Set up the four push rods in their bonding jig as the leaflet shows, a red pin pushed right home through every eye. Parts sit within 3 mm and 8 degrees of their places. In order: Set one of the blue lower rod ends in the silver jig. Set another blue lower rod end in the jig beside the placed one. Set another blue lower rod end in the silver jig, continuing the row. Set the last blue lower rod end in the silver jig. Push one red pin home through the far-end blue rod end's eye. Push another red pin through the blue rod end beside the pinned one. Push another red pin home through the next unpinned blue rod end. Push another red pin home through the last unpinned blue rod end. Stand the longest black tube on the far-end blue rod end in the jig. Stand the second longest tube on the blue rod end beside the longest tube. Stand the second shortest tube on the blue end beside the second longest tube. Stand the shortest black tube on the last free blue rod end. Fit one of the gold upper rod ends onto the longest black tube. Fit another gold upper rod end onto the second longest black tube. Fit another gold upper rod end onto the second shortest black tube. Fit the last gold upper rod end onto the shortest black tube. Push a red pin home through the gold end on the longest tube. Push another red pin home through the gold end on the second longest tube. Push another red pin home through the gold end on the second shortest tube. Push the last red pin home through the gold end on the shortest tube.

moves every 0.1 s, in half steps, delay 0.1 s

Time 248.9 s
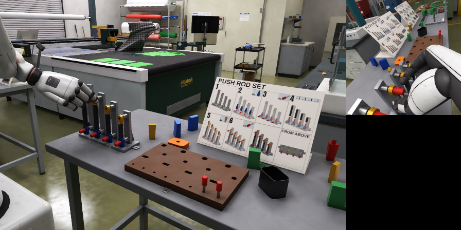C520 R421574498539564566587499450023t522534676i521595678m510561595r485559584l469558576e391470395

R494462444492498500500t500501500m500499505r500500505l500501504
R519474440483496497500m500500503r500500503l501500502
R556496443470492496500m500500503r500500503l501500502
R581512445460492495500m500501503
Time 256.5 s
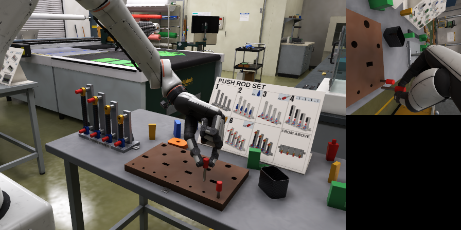C520 R528591413503576436600501505002t521550676i523581678m510564589r485561579l469559572e443472388

R437458528525510480500
R420466537529512478500
R409476542532512478500
R404486544531510480500
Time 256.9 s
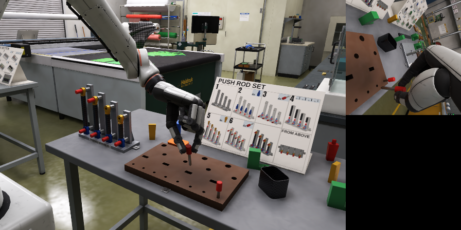C520 R514584421512587453599484495002t521550676i523581678m510564589r485561579l469559572e433465382

R406490542529508484500
R404492544531506485500
R406494542531506485500
R404494541532506487500
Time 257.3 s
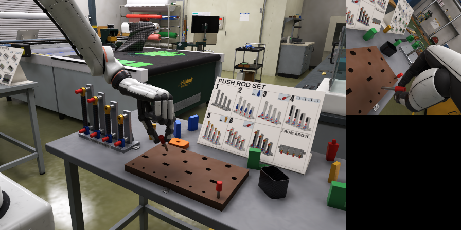C520 R497582431522593471595473486002t521550676i523581678m510564589r485561579l469559572e421460378

R407494541535504490500
R407494541537502491500
R407494541535502492500
R404496541537502494500
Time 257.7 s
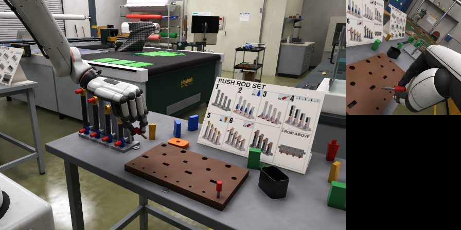C520 R474581443533594499591468474002t521550676i523581678m510564589r485561579l469559572e413458375

R407496541538500495500
R407496541540500497500
R409496542540502499500
R410498541540502502500
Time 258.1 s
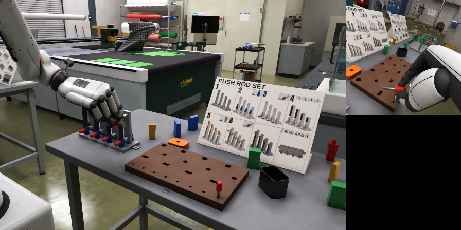C520 R454580453538589526589472465002t521550676i523581678m510564589r485561579l469559572e406458374

R410498541541502504500t504515496
R410500544543502505500
R423504548540506505500
R440508550537510505500
